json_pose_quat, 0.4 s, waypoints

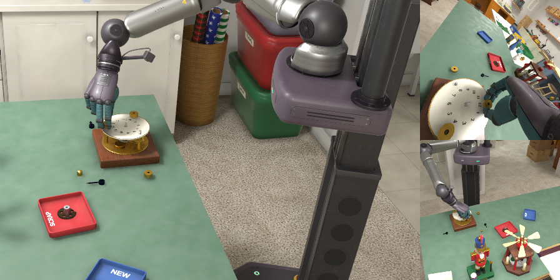R 574 12 97, 0 -1 -100, 7 100 -1, 14, tips 14 31 124, 24 59 125, 7 62 125, -11 43 55, -22 42 51. Base. Camera 260 1416 977, 2 -84 -54, -99 -9 11
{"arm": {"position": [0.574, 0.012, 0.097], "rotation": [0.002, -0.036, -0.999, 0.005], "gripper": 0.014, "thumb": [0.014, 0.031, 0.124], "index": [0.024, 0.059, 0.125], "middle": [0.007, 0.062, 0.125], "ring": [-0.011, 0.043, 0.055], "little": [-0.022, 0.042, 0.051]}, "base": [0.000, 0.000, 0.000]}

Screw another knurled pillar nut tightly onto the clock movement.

{"arm": {"position": [0.573, 0.013, 0.099], "rotation": [-0.001, -0.342, -0.940, 0.002], "gripper": 0.000, "thumb": [0.016, 0.050, 0.117], "index": [0.022, 0.052, 0.122], "middle": [0.006, 0.050, 0.120]}}
